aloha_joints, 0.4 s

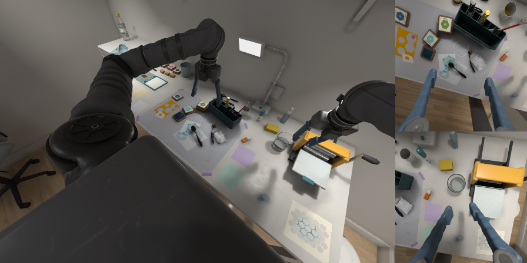R joints 86 27 -85 96 108 -102 80, 584 -59 214, 23 8 -97, 36 -93 1, 44. L joints 71 66 -60 111 136 -132 103, 469 372 248, 0 0 -100, 21 -98 0, 124. Camera 74 51 658, 43 41 -80, 69 -72 0
[1.242, 1.152, -1.046, 1.930, 2.366, -2.303, 1.790, 1.00, 1.510, 0.465, -1.490, 1.679, 1.886, -1.780, 1.400, 0.35]

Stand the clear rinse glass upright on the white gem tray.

[1.242, 1.153, -1.045, 1.930, 2.366, -2.302, 1.788, 1.00, 1.318, 0.342, -1.463, 1.560, 1.413, -1.502, 1.185, 0.35]
